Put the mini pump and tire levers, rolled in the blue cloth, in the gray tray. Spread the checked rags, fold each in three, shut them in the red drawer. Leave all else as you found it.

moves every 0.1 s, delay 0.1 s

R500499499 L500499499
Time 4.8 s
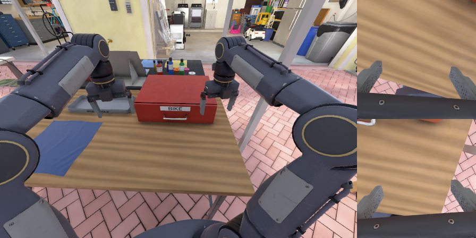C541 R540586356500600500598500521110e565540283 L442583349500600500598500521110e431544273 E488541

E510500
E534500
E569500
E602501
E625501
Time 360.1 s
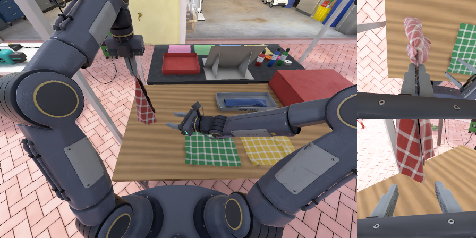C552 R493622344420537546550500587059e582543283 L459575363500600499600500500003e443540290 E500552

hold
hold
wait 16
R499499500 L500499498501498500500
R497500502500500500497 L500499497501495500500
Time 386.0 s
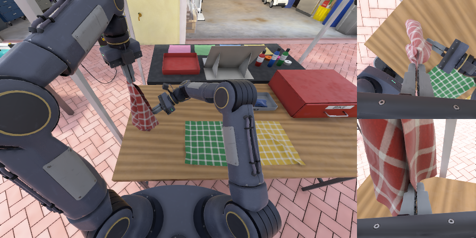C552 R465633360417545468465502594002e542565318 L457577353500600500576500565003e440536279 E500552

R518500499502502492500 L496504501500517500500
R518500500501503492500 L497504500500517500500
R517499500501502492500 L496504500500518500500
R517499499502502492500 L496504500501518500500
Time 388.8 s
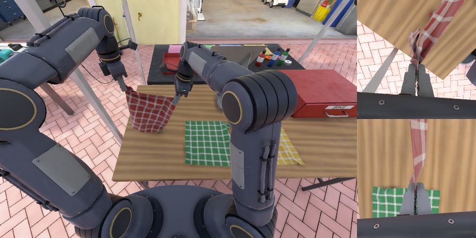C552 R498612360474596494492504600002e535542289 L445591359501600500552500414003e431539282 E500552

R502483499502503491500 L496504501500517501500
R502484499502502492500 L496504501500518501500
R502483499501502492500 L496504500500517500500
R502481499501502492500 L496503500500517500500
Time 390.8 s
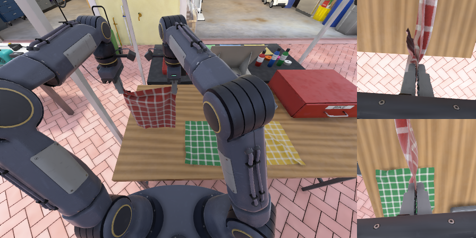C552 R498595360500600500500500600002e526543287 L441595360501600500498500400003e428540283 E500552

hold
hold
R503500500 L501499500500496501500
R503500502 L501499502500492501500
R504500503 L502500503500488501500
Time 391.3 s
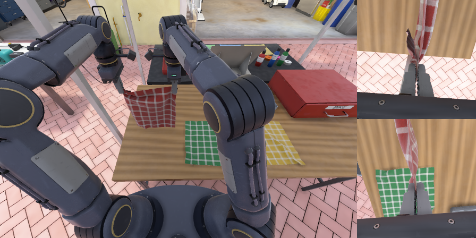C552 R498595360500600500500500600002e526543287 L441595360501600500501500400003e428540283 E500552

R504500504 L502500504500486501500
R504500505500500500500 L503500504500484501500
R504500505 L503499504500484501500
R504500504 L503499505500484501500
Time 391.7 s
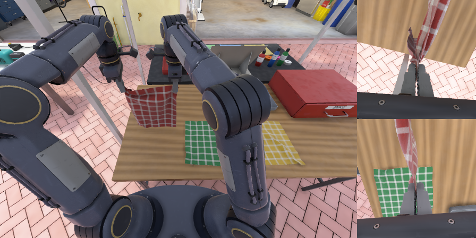C552 R499595363500600500500500600002e526544289 L442595362500600500521500402003e429540285 E500552

R504499504500500500500 L503499505500484501500
R503500505 L503500504500483501500
R503500505 L503499504500483500500
R503500505 L503499504500484500500
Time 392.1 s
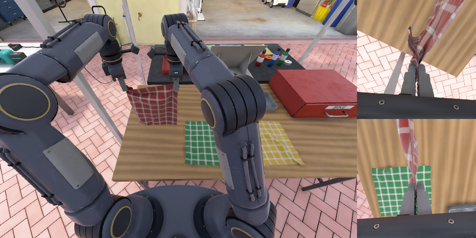C552 R500595365501600500500500600002e526545291 L443595365500600500541500409003e431541287 E500552

R503499504 L504499504500484501500
R504500504 L504499504500484501500
R504500504 L503499504500485501500
R503500505 L503499504500485500500
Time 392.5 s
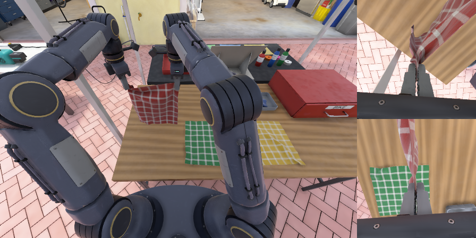C552 R501595367500600500500500600002e526547293 L444595367500600499560500420003e433542289 E500552

R502499505 L503499505500485500500
R503499505 L504499505500484500500
R503500504 L504499504500485501500
R503500502 L503499503500488501500
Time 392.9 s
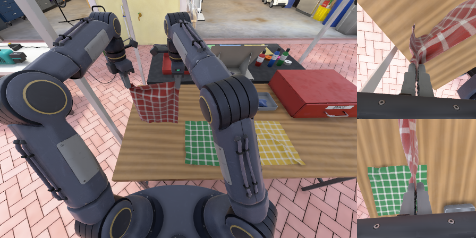C552 R502595369500600500500500600002e526548295 L445595369500600499576500435003e435543292 E500552

R502499501 L502500502500492500500
L501500500500496500500
L501499499
hold
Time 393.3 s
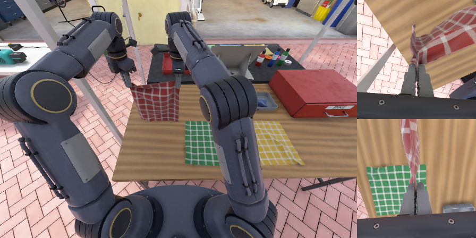C552 R502595370500600500500500600002e526549296 L446595370499600499582500443003e436543293 E500552

hold
hold
hold
hold
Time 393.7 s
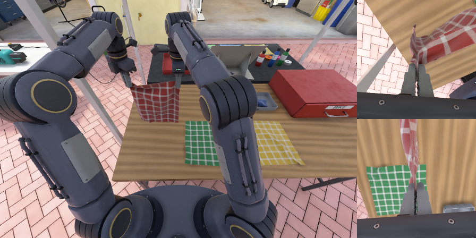C552 R502596370500600500500500600002e526549296 L446595370499600499582500443003e436543293 E500552

hold
hold
hold
hold
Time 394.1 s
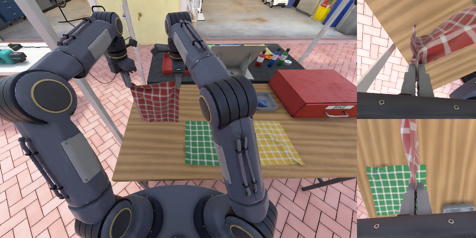C552 R502596370500600500500500600002e526549296 L446595370499600499582500443003e436543293 E500552

hold
hold
hold
hold
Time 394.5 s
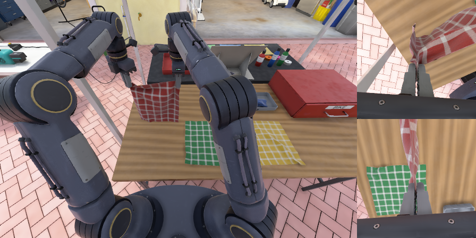C552 R502596370500600500500500600002e526549296 L446595370499600499582500443003e436543293 E500552

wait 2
R501501506 L500501506
R500503513 L500503513501499500500
R500506521 L501506520
R500507523 L501508523
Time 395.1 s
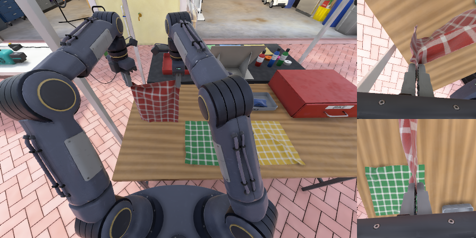C552 R502596373500600500500500600002e526551299 L446596373499600499582500443003e437545296 E500552

R500508521 L501509521
R500509517 L501509518501501500500
R500510512 L501509512
R500511508 L501510508
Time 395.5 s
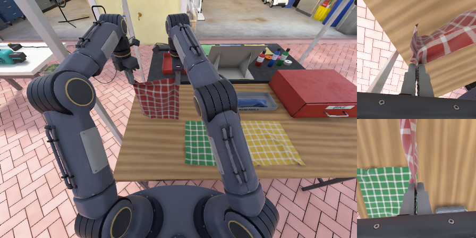C552 R502600382500600500500500600002e525561309 L446600382499600500582500443003e439550304 E500552

R500511505 L500511505
R501512503 L500512504
R501513502 L501513502
R501514499 L501514500
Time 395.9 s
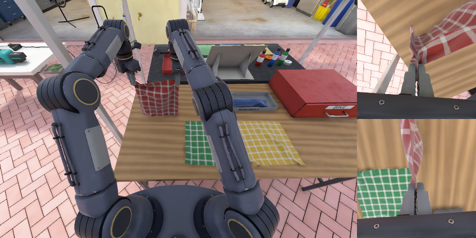C552 R502605385500600500500500600002e525564312 L446605385500600500582501443003e440552307 E500552

R501513495500501500500 L501513495e501497497
R501513489e495488487 L501513489
R501513483 L501513482
R501514478 L500514478
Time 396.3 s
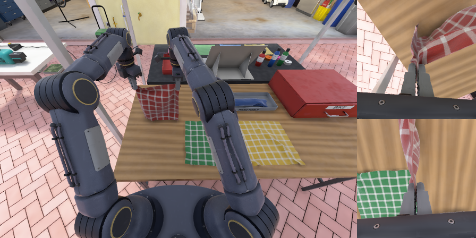C552 R502611384500600500501500600002e524561309 L446611384500600500582501442003e439551305 E500552

R501514477 L500514477
R501515477 L501514477
R501516477 L501516478
R501516478 L501516479
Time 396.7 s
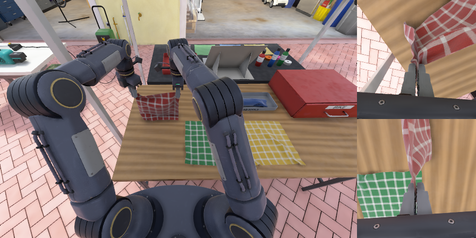C552 R502617375500600500501500600002e523553300 L446617375499600500582501442003e436546298 E500552

R501517479 L501517479
R501518478 L501518478
R501518478 L501518478
R501519477e497493487 L501519477
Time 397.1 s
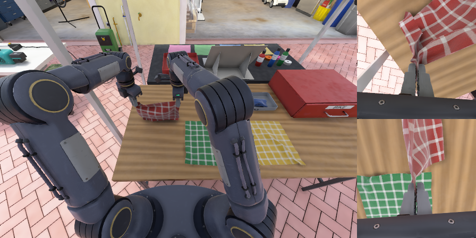C552 R502624367500600500501500600002e524548293 L446624367500600500582501442003e434543292 E500552

R500519477 L500519477
R500519477 L500519477
R501520478 L501519477500499499500
R501520477 L501520477
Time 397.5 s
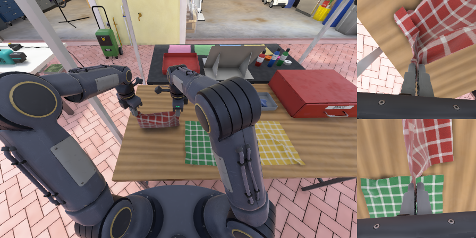C552 R502633358500600500501500600002e523545288 L446633358499600500582501442003e432541288 E500552

R501519477 L501519477500500500500
R501519476 L501519476
R501519477 L501519476
R501518477 L501518477
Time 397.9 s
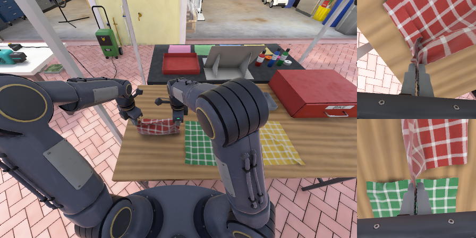C552 R502641348500600500501500600002e523543284 L446641349500600500582500443003e431540284 E500552

R501518476e496498492 L500518477
R501518476e495499492 L500518476
R501519475 L500519475
R501518476 L501518476
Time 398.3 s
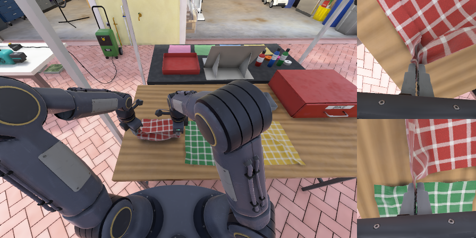C552 R502649339500600500501500600002e522542281 L446649339500600500582500443003e430539282 E500552

R501518476 L501518476
R501518476 L501517476
R501518476 L501517476
R501516477 L501516477
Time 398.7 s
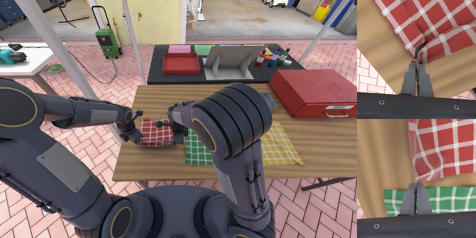C552 R502657330500600500501500600002e520542279 L446657330500600500582500443003e430539281 E500552

R501515477 L501516477
R501515478 L501515478
R501515479e492502497 L501515479
R500514479 L500514480
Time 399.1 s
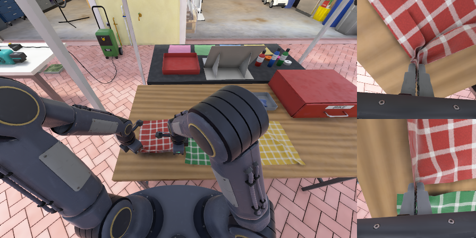C552 R502664320500600500501500600002e519542278 L446664321500600500582500443003e430539282 E500552

R500513480 L500513480
R501512482 L501511481
R501510485 L501509484
R501506489 L501506489
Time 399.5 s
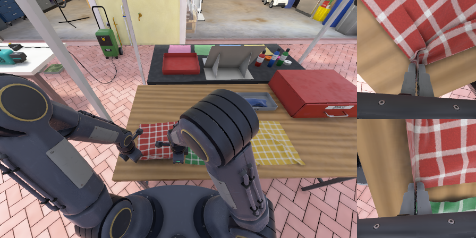C552 R502670313500600500501500600002e516543277 L446670313500600500582500443003e432539284 E500552

R501503494 L501503494
hold
hold
R500499499
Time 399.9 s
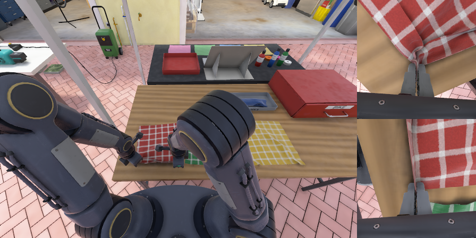C552 R502672310500600500501500600002e515543277 L446672310500600500582500443003e433540285 E500552

L500500499
R500501498 L500501498
R500502496500499501514 L500501495500500500517
R500503494 L499502494
R500503493500500500522 L499502494500500500527
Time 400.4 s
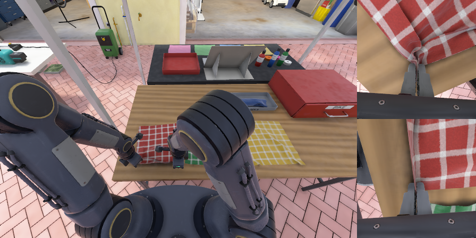C552 R501672309500600500500500600002e515543277 L446672309500600500582500443003e433540285 E500552

R501502492 L498501494
R501500489 L497498493
R501499485 L496495492
R500498484500500500503 L496492492500500500503
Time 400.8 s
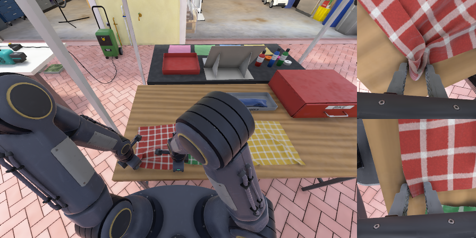C552 R501673305500600500500500600024e515543276 L445672307500600500582500443030e433539285 E500552

R500497487 L497490494500498500500
R500495492501500500507 L498487496500494500505
R501490498 L500483501500489501500
R501483501500500501507 L500478505500486500506
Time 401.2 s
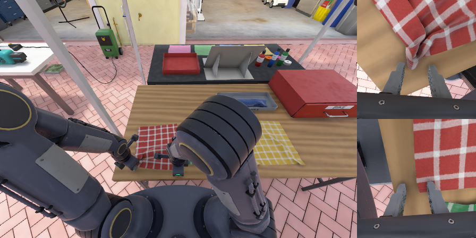C552 R501672301500600500500500600034e515542272 L443668305500600500585500447038e430537278 E500552

R501477504e513491485 L501475508500484500500
R501476506500500500508 L501474509500483500505
R500478507 L501477509500483500500
R500482508500500500504 L501482509500483500504
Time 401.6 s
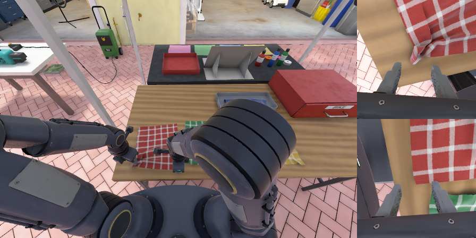C552 R501663303500600500500500600049e520538267 L443658308500600500595500468049e427535267 E500552

R500488508 L501489509499482500500
R501494508500500500503 L500494508500483500504
R501498508 L500497507500483500500
R501498507500500500504 L501498506500483500503
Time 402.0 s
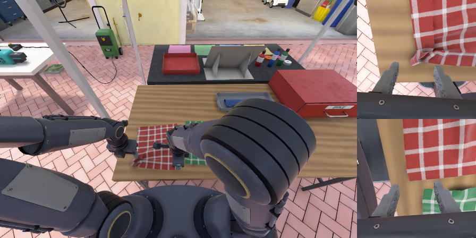C552 R501659307499600500500500600056e523537265 L443654312500600500599500490057e427535265 E500552

R500498508 L501498507500483500500
R500498509500500500503 L501498507500483500504
R500499508 L501498507500484500500
R500498508500500500504 L502498506500484500503
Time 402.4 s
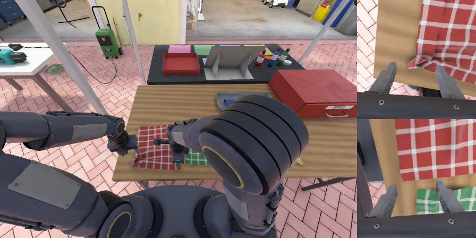C552 R501658311500600500500500600063e522537267 L443653315500600500599500517064e428535267 E500552

R500498509 L502498507500483500500
R500498510501500500503 L502498506500483500504
R500499510 L501498506500483501500
R500499510500500500504 L501498506501483501503
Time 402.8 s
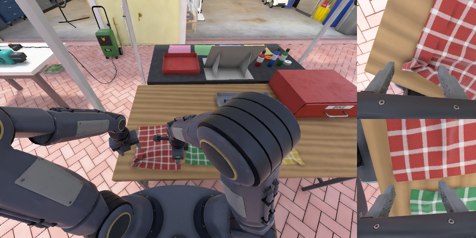C552 R501657315500600500500500600070e522538269 L444653318501600500592500540071e429535269 E500552

R500498511 L502498506501483500500
R500498511500500500504 L502499506500483500504
R500499511 L502499506500483500500
R500499512500500500503 L502499506500483500503
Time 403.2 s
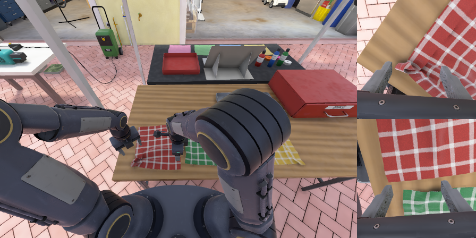C552 R501657320500600500500500600078e522539272 L444652321500600500579500561078e431535270 E500552

R500499512 L502498506500483500500
R499499513500500500503e495504506 L502498506500483500504
R499499513 L503499506500483500500
R499498514501500500504 L503499506500483500503
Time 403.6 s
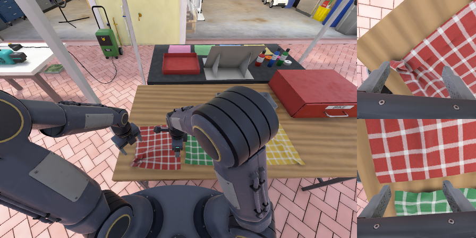C552 R500657325500600500500500600084e520540275 L445652324500600500562500579085e433535273 E500552

R500499514 L503499506500484500500
R500499514500500500504 L502499505501484500504
R499499514 L502499505501483500500
R499499514500500500503 L503499505500483500503
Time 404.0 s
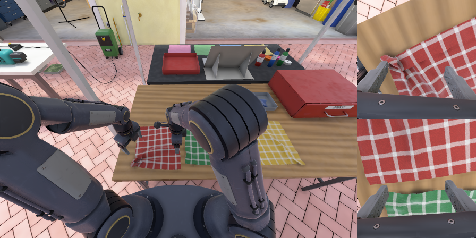C552 R500657330500600500500500600092e519542279 L446652326500600500544500590092e435535274 E500552

R499500515 L503499505500483500500
R499499516501500501504 L503499505500483500504
R499499516 L503499505500483500500e511500505
R499499515500500500500 L503499505500484500500
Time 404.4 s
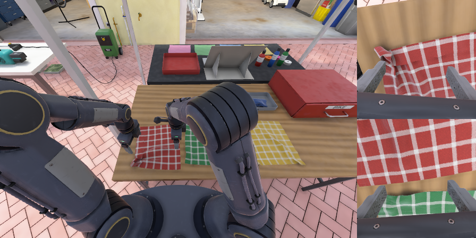C552 R499656338500600500500500600099e519544283 L447652329500600500518500598099e438535276 E500552

R499500513 L503499504500487500500
R499499509 L502499502500491500500
L501499500500495500500
hold
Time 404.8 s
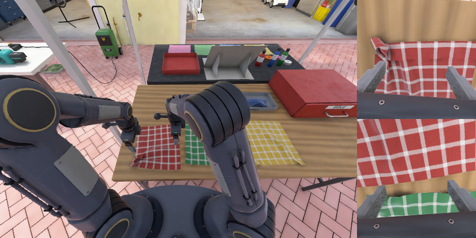C552 R499656343500600500500500600099e518546286 L448652331500600500501500600099e441535278 E500552

R501500499
hold
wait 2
R500504502 L502505507
R499509505500500500495 L504511516501498501500
